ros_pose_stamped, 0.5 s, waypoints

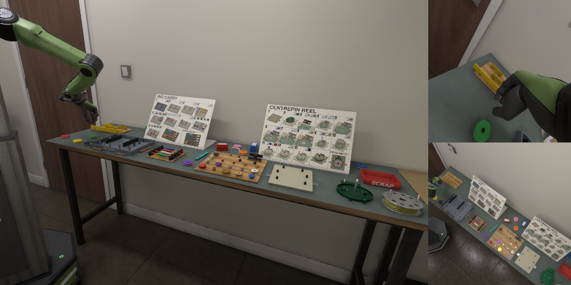R 260 -451 97, -9 -10 -99, 68 -73 1, 15, tips 15 32 124, 24 62 126, 6 61 125, -10 40 66. Base. Camera -1317 -295 455, 78 -54 -32, -56 -83 3
pose: {position: {x: 0.2602, y: -0.4510, z: 0.0969}, orientation: {x: 0.929, y: 0.364, z: -0.061, w: 0.027}}
gripper: {position: 0.0151}
thumb: {thumb_x: 0.0151, thumb_y: 0.0316, thumb_z: 0.1243}
index: {index_x: 0.0236, index_y: 0.0623, index_z: 0.1258}
middle: {middle_x: 0.0060, middle_y: 0.0613, middle_z: 0.1252}
ring: {ring_x: -0.0101, ring_y: 0.0401, ring_z: 0.0663}
base: {forward: 0.0000, left: 0.0000, turn_left: 0.000}

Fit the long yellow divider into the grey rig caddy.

pose: {position: {x: 0.3247, y: -0.5246, z: 0.0687}, orientation: {x: 0.954, y: 0.295, z: 0.013, w: 0.050}}
index: {index_x: 0.0237, index_y: 0.0621, index_z: 0.1252}
middle: {middle_x: 0.0060, middle_y: 0.0615, middle_z: 0.1253}
ring: {ring_x: -0.0101, ring_y: 0.0399, ring_z: 0.0665}
base: {forward: 0.0000, left: 0.0000, turn_left: -0.001}
